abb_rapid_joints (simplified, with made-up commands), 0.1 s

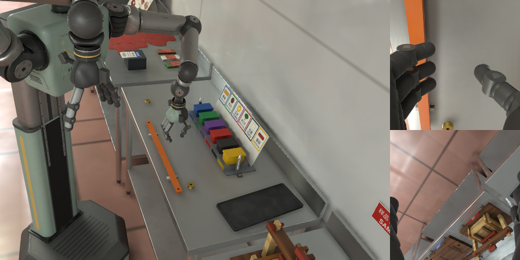R joints -15 147 35 101 -84 54 41, 455 -310 548, 0 0 -100, 0 100 0, 126, tips 0 -75 145, 23 74 147, 0 74 147, -23 74 147. L joints 76 60 -100 123 -75 -18 21, 381 276 92, 0 0 -100, 65 76 0, 43, tips 0 31 145, 23 -30 146, 0 -30 146, -23 -29 147. Torso joints 819. Base. Camera 1033 -917 1101, -35 74 -58, 86 49 11
T_ROB_R: MoveAbsJ [-14.5,146.6,35.4,101.3,-84.1,54.4,40.5], v10, fine, tool0;
T_ROB_R: g_MoveTo 126.1;
T_ROB_R: Set_thumb [0.0,-75.3,145.1];
T_ROB_R: Set_index [23.0,73.7,146.7];
T_ROB_R: Set_middle [0.0,73.7,146.7];
T_ROB_R: Set_ring [-23.0,73.7,146.7];
T_ROB_L: MoveAbsJ [75.6,60.2,-99.7,123.3,-74.8,-18.3,20.8], v10, fine, tool0;
T_ROB_L: g_MoveTo 43.0;
T_ROB_L: Set_thumb [0.0,31.2,144.8];
T_ROB_L: Set_index [23.0,-29.8,146.5];
T_ROB_L: Set_middle [0.0,-29.5,146.5];
T_ROB_L: Set_ring [-23.0,-29.1,146.7];
Set_torso [819.2];
Set_base [0.0,0.0,0.0];

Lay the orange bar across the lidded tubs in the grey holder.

T_ROB_R: Set_index [23.0,73.6,146.8];
T_ROB_R: Set_middle [0.0,73.6,146.8];
T_ROB_R: Set_ring [-23.0,73.6,146.8];
T_ROB_L: MoveAbsJ [78.6,55.4,-106.1,127.7,-73.0,-20.6,29.4], v300, fine, tool0;
T_ROB_L: g_MoveTo 44.2;
T_ROB_L: Set_thumb [0.0,31.8,144.5];
T_ROB_L: Set_index [23.0,-30.4,146.3];
T_ROB_L: Set_middle [0.0,-30.4,146.3];
T_ROB_L: Set_ring [-23.0,-29.3,146.9];
